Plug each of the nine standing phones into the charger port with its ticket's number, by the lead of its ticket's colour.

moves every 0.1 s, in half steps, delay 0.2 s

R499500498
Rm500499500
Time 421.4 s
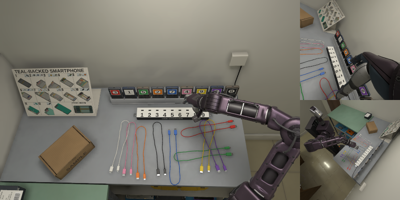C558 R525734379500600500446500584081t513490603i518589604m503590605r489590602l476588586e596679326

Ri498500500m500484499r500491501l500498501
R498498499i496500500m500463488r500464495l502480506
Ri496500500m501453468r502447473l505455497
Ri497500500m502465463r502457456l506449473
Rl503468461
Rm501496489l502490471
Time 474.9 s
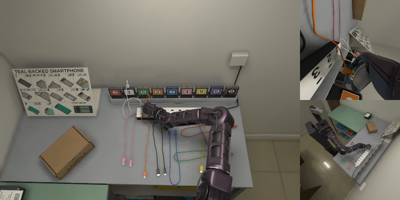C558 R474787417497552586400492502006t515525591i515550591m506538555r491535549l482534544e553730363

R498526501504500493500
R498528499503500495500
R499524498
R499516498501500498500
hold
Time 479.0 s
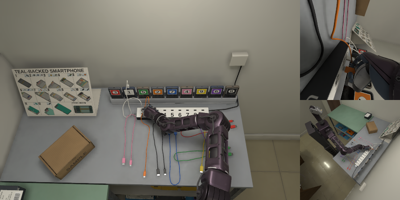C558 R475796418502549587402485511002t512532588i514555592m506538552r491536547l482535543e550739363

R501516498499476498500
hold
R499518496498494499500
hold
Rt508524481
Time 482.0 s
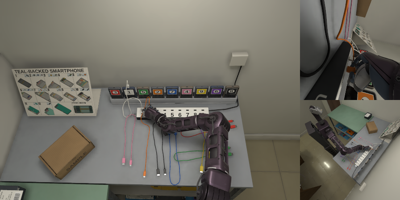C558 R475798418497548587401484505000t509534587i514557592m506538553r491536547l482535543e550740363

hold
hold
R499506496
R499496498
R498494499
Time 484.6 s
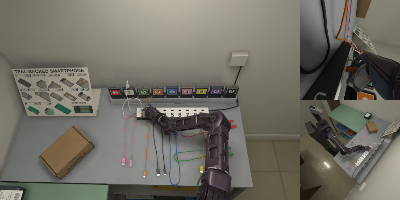C558 R475798418497549587401485506001t511534587i514556592m506538553r492537547l481535543e551739363

R499494498
hold
R499496498
hold
Rt507522482i508467474
R498498499t506521485i507469477m500500501r500499501
R496498499t504510494i504478488m500499504r500498502l501499502
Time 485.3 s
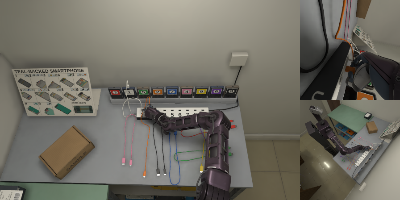C558 R475798418498550587401486505001t512533588i515556592m506538553r492537547l481535543e551738363

R494498500t502496502i501493498m500500506r500499504l501499504
Rt502491503i500501500m500499508r500499505l501499504
Rt501493502
Rt501494501
Rt500498500i499502500r500500502l500500501
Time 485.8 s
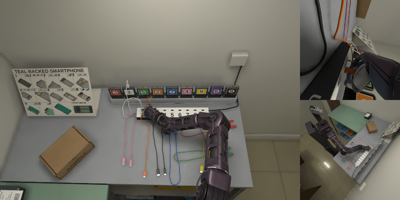C558 R474798418498550587401486505005t514527590i515553592m506537559r492535551l482534546e551738363

Ri499501499m499500501l500500501
Rr500500502l500500501
Rt500501500l500500501
R499498496l500500501
R499492484r500499501
R500482466498500501500
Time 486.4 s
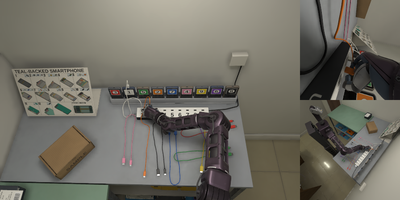C558 R475798418497550587401486505011t514523591i514556591m505536562r492534555l482533549e551738363

R500466439490500501500l501500501
R500450418477498501500i500499501l501499501
R499440402460498500500
R497440394447496497500i500499500
R496462390441496497500
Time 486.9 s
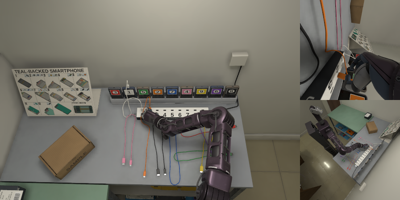C558 R475791406497558581401486506010t514524591i514556592m505536562r492533556l482533550e553730363

R493488389437496498500
R492510392437496498500
R490520392435496499500
R490524392437496500500
R492524392437498500500e497508503
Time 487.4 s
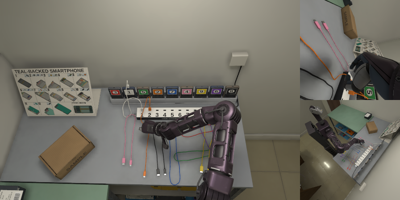C558 R473787379496590544401491509010t514524591i514555591m505536562r492533556l482532550e556715361

R492524392437496500500
R492524392437496500500
R492524392437496498500
R492526394439496498500
R492532404446498500500
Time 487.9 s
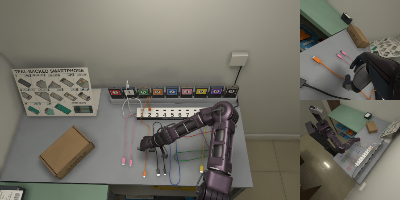C558 R471793354495600498401495510010t514524591i514555591m505536562r492533556l482532550e554717362

R494540420454498500500
R497544449470498499500
R499542475485498500500
R500528492
R499512496
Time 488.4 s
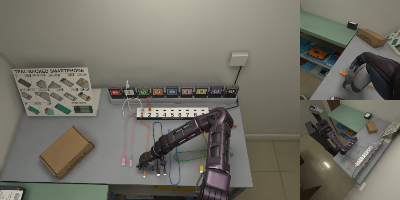C558 R470802332496590457400500508010t514524591i514555591m505536562r492533556l482532550e552731363

hold
hold
R491508497502502499500
R484516496
R484524496
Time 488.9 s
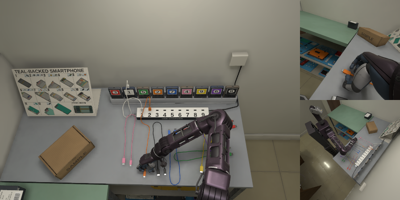C558 R470804331496590456400500508010t514524591i514555591m505536562r492533556l482532550e552735363

R491528499
R497526497
R499522498
hold
hold
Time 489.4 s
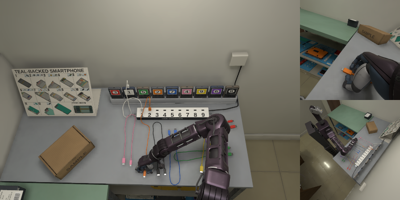C558 R467810331496590456400500509010t515524591i514555591m505536562r492533556l482532550e551743362

hold
Rt499504501i500496501
hold
Ri500496501
Ri501495500
Rt499502500i501495500
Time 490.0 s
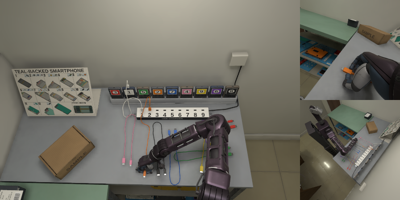C558 R467810331496590457400499509006t516526590i515552591m505536562r492533556l482532550e551744362

Ri501495500
Rt499500499i500498499
Rt499504498i500496498m501500498r500500498l500500498
Rt500507497i501494496m501500497
R501500498r500500497l501500498
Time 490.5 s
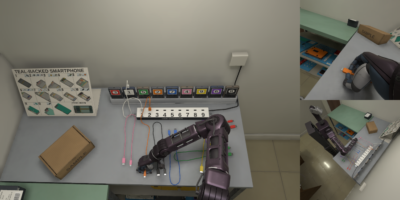C558 R467810331496590457400499509003t516527590i516549591m505536562r492533556l482532550e551744362

R499492498t500508497i501493497m500500497l501500498
R499482498r500500498
R499472496t500505498i501495498m500500497r500500498l500500498
R501468496t500503499i501497499r500500498l500500498
R499472496m500500497r500500498
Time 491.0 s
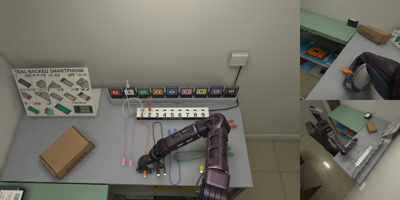C558 R467809331496590457400500509002t515528590i515549591m506536558r492533552l483533547e552743362

R499482498r500501498l500501499
R499492498m500501499
hold
hold
Ri500496498r499501499l500501500
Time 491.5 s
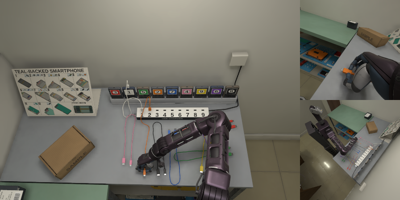C558 R467804331496590457400500509003t515528590i516549592m506537555r492534549l482534545e552738363

hold
hold
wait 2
R500490506504500499500
R503476518512500498500
R510460541525500499500
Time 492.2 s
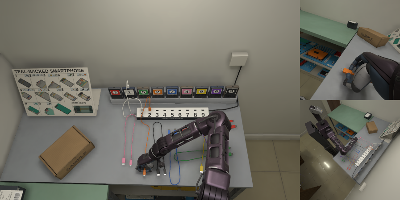C558 R467804331496590457400500509003t515528590i515549592m506537555r491535549l482535545e552738363

R517450562535500500500
R521442583546500500500
R524438597554500500500
R525436603558500499500
R525434608560500498500
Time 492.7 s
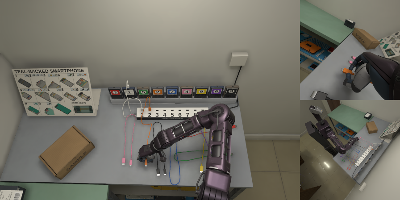C558 R470795344496597478400498509003t515528590i515549592m506537555r491535549l482535545e553721363

R527436607560498498500t501504499i501495498r500501500
R526438605560498498500t501505498i501494497m500500499r500501499l500500499
R527436607560500498500t501504499i501495498
R526436605560500498500i501496498
R527436607560500498500t501505498i501495497
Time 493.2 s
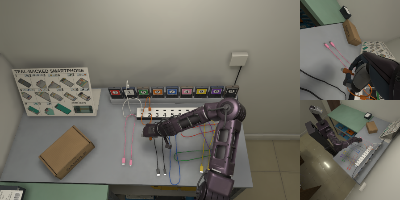C558 R477779371497596527400495506003t515527590i515549592m506537555r491535549l482535544e558702357

R525440608560500498500t501506498i501494497m500500499
R521446611558500499500t501507497r500501499
R519456616556500499500t500508497i501493496l500501499
R512476622548500500500t500509496i501492495
R507496625542500500500
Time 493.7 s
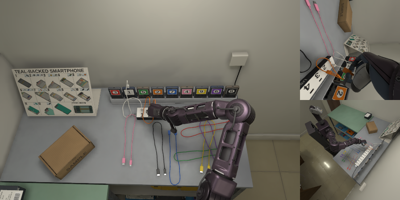C558 R484764400498572569400494503003t516527590i515548592m506537553r491536548l482535544e564700354

R501508619534500500500
R500512602525500499500
R498512576515500500500
R499510551
R499504523
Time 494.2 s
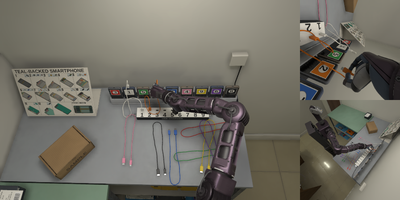C558 R486761429498546589400494501003t516528590i515548591m506537553r491536547l481536543e562714359

Rt500506498i501494497
R499498498t500504499i501496499
Ri501496498m500500501r500499501l501499501
hold
R497500497504500499500
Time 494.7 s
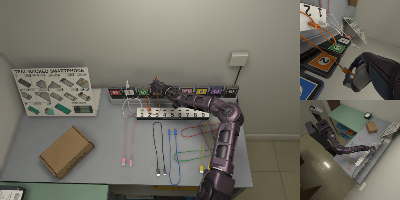C558 R486762436498544590400494501003t516527591i515549592m506537553r491536547l481536543e560718360

R497500497507500496500
R497502497510500493500
R499502496512500490500
R499508496512500490500
R497514497510500493500
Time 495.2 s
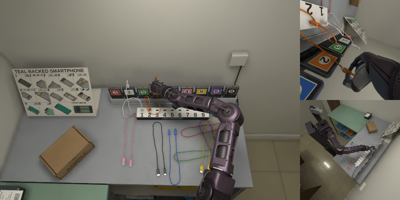C558 R486762436499540592400496501003t516527591i516548592m506537554r491535548l482535544e560718360

R497516497
hold
hold
hold
hold
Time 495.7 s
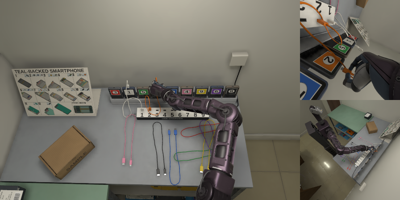C558 R486765436501534594400501501003t516527591i516548592m506537554r491535548l482535544e559720361

hold
R499502498500502500500
R500504500499502502500
R500506500499502502500
R499506498
hold
Rt501505498
